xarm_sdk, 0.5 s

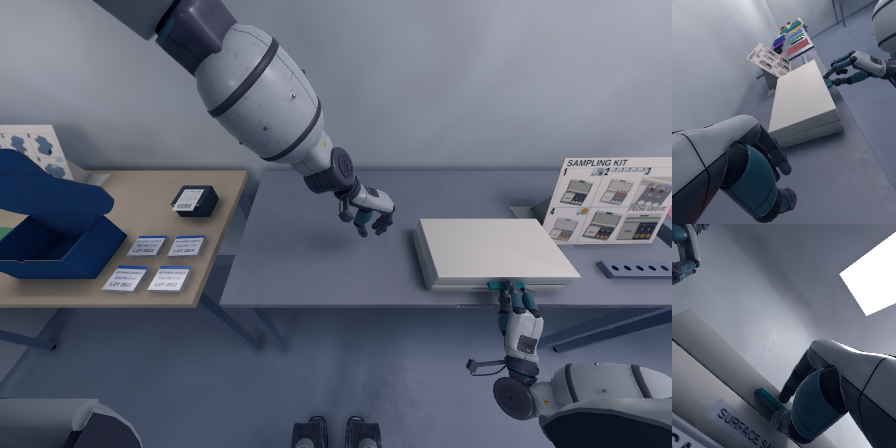R 396 -482 74, 94 -30 -17, 18 -1 98, 4, tips 21 40 153, 24 74 155, 9 54 93. L 536 -102 165, 0 0 -100, -34 94 0, 21, tips 22 -37 153, 30 -79 155, 6 -78 154. Base. Head 0 50. Camera 134 0 672, 64 0 -77, 0 -100 0
right.set_servo_cartesian([395.6, -481.8, 74.0, 99.8, 2.7, 72.9])
right.set_gripper_position(25)
right.move_thumb(21.4, 40.2, 153.1)
right.move_index(23.8, 74.3, 154.9)
right.move_middle(8.9, 54.0, 92.8)
left.set_servo_cartesian([535.6, -102.2, 165.1, -179.8, 0.1, -160.0])
left.set_gripper_position(149)
left.move_thumb(21.7, -37.3, 153.0)
left.move_index(29.5, -78.5, 154.8)
left.move_middle(5.6, -78.4, 154.3)
base.move(0.0, 0.0, 0.0)
head.move(0.0, 50.0)

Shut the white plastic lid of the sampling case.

right.set_servo_cartesian([394.0, -481.3, 64.8, 98.2, 2.2, 72.8])
right.set_gripper_position(0)
right.move_thumb(21.3, 45.3, 152.1)
right.move_index(23.7, 74.2, 154.9)
right.move_middle(8.9, 54.0, 92.9)
left.set_servo_cartesian([535.3, -101.9, 165.3, -179.7, 0.1, -160.0])
left.set_gripper_position(148)
left.move_thumb(21.7, -36.6, 152.7)
left.move_middle(6.0, -78.5, 155.0)
base.move(0.1, 0.1, 0.0)
head.move(-0.1, 50.0)
